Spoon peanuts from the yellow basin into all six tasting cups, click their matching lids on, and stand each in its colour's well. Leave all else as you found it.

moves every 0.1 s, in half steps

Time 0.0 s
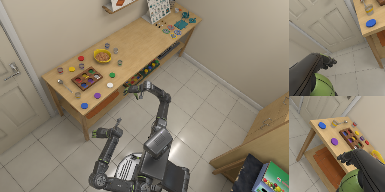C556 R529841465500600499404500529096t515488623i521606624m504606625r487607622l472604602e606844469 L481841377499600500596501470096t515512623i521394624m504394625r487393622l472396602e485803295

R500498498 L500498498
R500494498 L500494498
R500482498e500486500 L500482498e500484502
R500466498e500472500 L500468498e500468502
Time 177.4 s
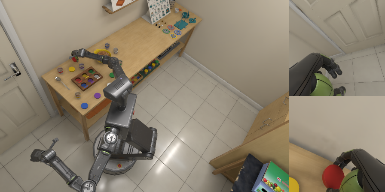C556 R390874577491599509436488576050t515515624i524581625m506580625r490540563l479540557e486827540 L387845335500600500596500473026t515474625i524433626m506433626r490460566l479461560e471811283

R450462419513482512500l501501498
R450460421512482514500i498482497r500500497l500500498e486496496
R448460420510482513500t503534491l500500498e481494493
R448462419511482511500r500500497l500500498
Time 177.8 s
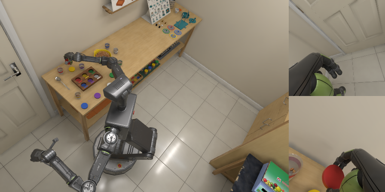C556 R378866559480597515428475565050t515515624i524580625m506579625r491540560l479540554e484827539 L387845335500600500596500473026t515474625i524433626m506433626r490460566l479461560e471811283

R450464419513484512500
R452462423513484512500r499501497l500501498
R458468436511486511500
R468474449507488509500
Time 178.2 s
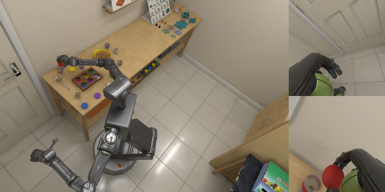C556 R369860545472594521424465555050t515515624i524580625m506580625r490541557l479541552e477828536 L387845335500600500596500473026t515474625i524433626m506433626r490460566l479461560e471812283

R484486472r500501499l500501499
hold
hold
Rr500502499
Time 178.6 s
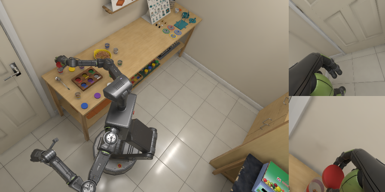C556 R366858542469593521423463552050t515515624i524580625m506580625r490542556l478542551e476828535 L387845335500600500596500473026t515474625i524433626m506433626r490460566l479461560e471812283

R502498500
hold
R502498500
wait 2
R503524494
R504548488
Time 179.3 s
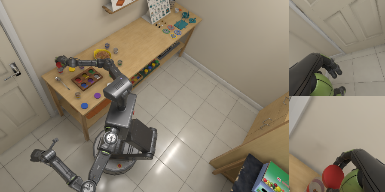C556 R366860542469593521423463553050t515515624i524580625m506580625r490543556l478542551e476829535 L387845335500600500596500473026t515474625i524433626m506433626r490460566l479461560e471811283

R502552488e501516496
R501538494
R498524500
R497516506
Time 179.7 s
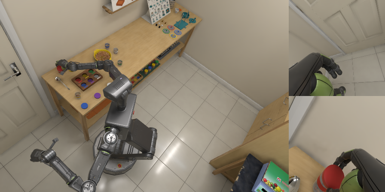C556 R366869540469593521423463552050t515515624i524580625m506580625r490543556l478542551e476832534 L387845335500600500596500473026t515474625i524433626m506433626r490460566l479461560e471811283

R493506509
R491500509500500498500
R491498507493500491500
R493500505486500482500
